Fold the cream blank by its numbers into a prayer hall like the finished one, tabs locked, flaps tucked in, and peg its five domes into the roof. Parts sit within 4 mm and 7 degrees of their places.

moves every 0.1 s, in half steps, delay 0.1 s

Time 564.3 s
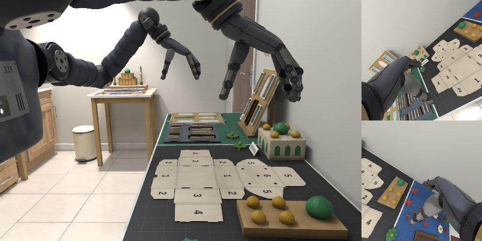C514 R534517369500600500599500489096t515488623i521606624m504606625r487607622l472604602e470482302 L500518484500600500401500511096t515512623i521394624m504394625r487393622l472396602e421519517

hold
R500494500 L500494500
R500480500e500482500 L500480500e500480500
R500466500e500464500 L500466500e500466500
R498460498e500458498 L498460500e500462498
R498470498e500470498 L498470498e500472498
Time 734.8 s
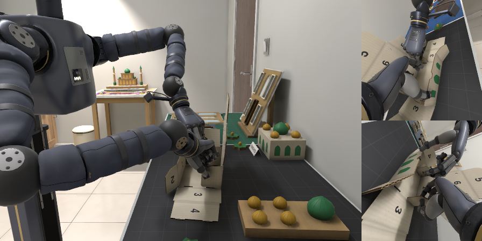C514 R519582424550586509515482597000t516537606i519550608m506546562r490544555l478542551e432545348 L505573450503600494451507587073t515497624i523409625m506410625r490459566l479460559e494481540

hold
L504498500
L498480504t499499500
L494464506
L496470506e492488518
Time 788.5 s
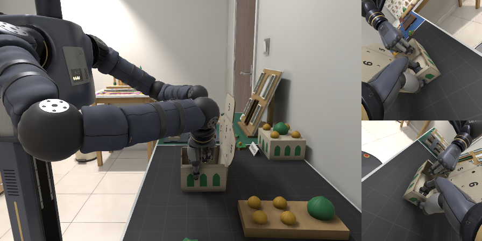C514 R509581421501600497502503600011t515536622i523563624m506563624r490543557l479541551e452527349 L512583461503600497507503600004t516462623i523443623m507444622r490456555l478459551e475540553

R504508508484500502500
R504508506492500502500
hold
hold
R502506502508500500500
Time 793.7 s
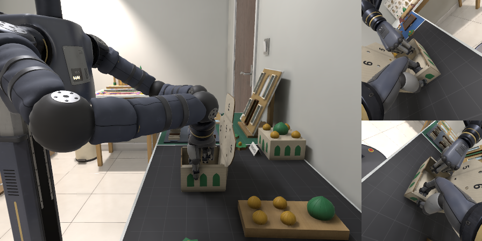C514 R510581421500599487502513599007t516537622i523558623m507559622r489543556l478542551e455524350 L512583461503600497507503600004t516462623i523443623m507444622r490456555l478459551e475540553

R502504500530498500500
R502502500538500502500
R502500500536500502500
R502500502524500500500
hold
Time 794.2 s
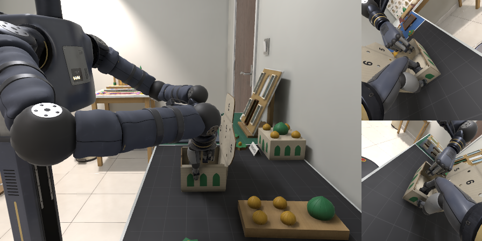C514 R509581420500600510502490599006t515538622i523559623m507559623r489543556l478542551e449528347 L512583461503600497507503600004t516462623i523443623m507444622r490456554l478459551e475540553

R502502508498500500500
R502504510488498502500t505527487i498487494
R502504512486498502500
R502504510486500502500
R502504510492500500500
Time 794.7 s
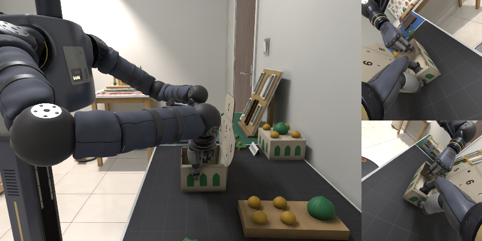C514 R509581420500600507502493600006t516538622i523559623m507559623r489543556l478542551e449528347 L512583461503600497507503600004t516462623i523443623m507444622r490456555l478459551e475540553

hold
hold
R502508508500500502500
R502512508
R502516508
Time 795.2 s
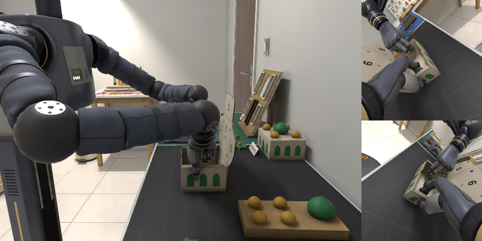C514 R510581420501600502502498600005t516538622i523558623m507559622r489543556l478542551e450527348 L512583461503600497507503600004t516462623i523443623m507444622r490456555l478459551e475540553

R502520508
R502522508
R502526508t504528485i498490496
hold
R502524508
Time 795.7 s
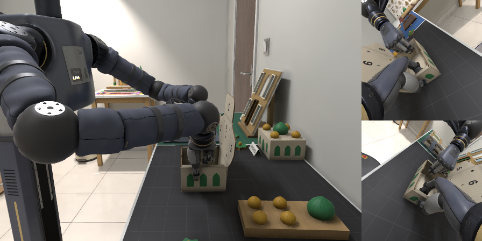C514 R510582420501600502502498600004t516539621i523558623m507558622r489543556l478542551e450527348 L512583461503600497507503600004t516462623i523443623m507444622r490456555l478459551e475540553

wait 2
R502518508
R502514508
R502508508
R502506508
R502506508
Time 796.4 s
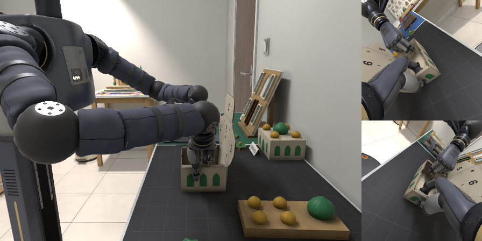C514 R509581420501600502502498600004t516539621i523558623m507558622r489543556l478542551e450527348 L512583461503600497507503600004t516462623i523443623m507444622r490456555l478459551e475540553

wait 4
R502500508t502514494i499495498m499495498
R502494508t500499500i500499500m500499500
R504490508t500499500i500501500m500501500e506490498
R504490506t500499500i500503500m500503500
R504496504t500500499i500504500m500504500
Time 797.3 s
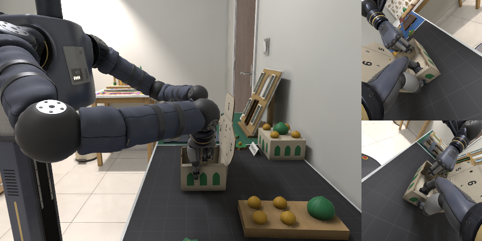C514 R509580421500600502502498600010t515534622i523559623m507559623r489543556l478542551e451527348 L512583461503600497507503600003t516462623i523443623m507444622r490457554l478459551e475540553

R504506506t500500499i500503500
R506512508i500502500m501502500
R506514506t500503501i500503502m499502502r501498510l501497509
R504510502t502519496i499496500m499495500r501498507l501497507
R504506498t503533487i499487496m498488495r500499503l501499503
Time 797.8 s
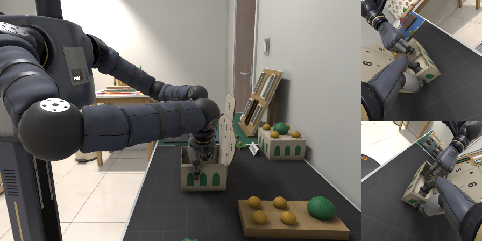C514 R510580422500600502502498600021t516529623i523565624m507564623r490542558l478541553e452527349 L512583461503600497507503600004t516462623i523443623m507444622r490456555l478459551e475540553

R504504498t504537483i498484494m499485493r500500497l500500498
R502504502502498500500t504535483i499487495m499487494
R502502504t503531485r500500497l500501498
R504502504i499489496l501501498
Rm500488494r500501497l501501498
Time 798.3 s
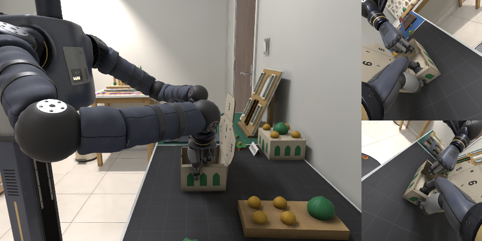C514 R510581421501600502502498600006t516538622i523559623m505559622r490541560l479540555e451527348 L512583461503600497507503600004t516462623i523443623m507444622r490456554l478459551e475540553

Rl500501498
hold
Rr499501498l500501498
hold
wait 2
R504504506492500500500
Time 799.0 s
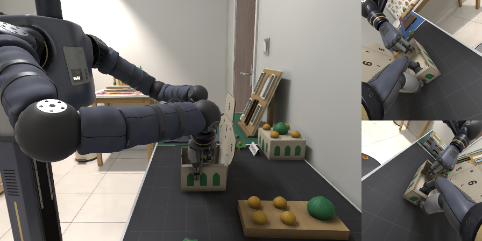C514 R510581420500600502502498600005t516538622i523559623m505559622r490542556l478542551e451527348 L512583461503600497507503600004t516462623i523443623m507444622r490456554l478459551e475540553

R504504508482500502500
R504506510478500502500
R504506510480500500500
R502504508488500500500
hold
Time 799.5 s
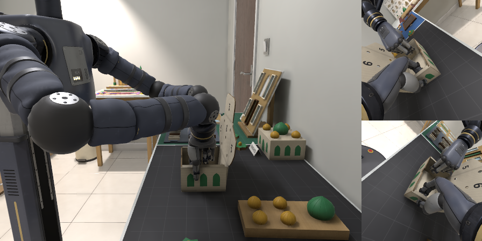C514 R510581421500599488502512599005t516538622i523558623m505558622r490542556l478542551e455524350 L512583461503600497507503600004t516462623i523443623m507444622r490456555l478459551e475540553

R504504506
R504504506502500500500t502530484i498491496r500501500
R502502504516500500500
R502500500530498500500
R504500498538498500500
R504498500538500500500
